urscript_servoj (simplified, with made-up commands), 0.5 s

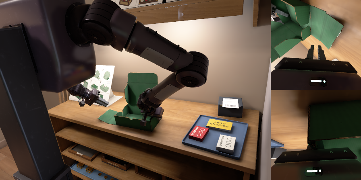R joints 40 47 -95 97 4 -49 89, 480 -169 829, 63 2 -78, -3 100 0, 9. L joints 21 64 -69 105 -5 -8 108, 450 165 889, 54 -53 -65, -2 77 -64, 13. Torso joints 866. Base. Camera -371 -579 1368, 79 50 -35, 49 -86 -12
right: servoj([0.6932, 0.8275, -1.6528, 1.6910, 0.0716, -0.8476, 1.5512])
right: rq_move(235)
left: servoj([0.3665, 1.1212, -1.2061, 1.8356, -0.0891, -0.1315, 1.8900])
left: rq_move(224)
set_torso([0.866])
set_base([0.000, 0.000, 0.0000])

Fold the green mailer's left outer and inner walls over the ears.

right: servoj([0.6898, 0.8092, -1.6854, 1.6623, 0.1371, -0.8397, 1.5262])
right: rq_move(255)
left: servoj([0.4573, 1.1110, -1.2107, 1.8341, -0.3125, -0.3598, 1.8493])
set_base([0.000, 0.000, -0.0004])
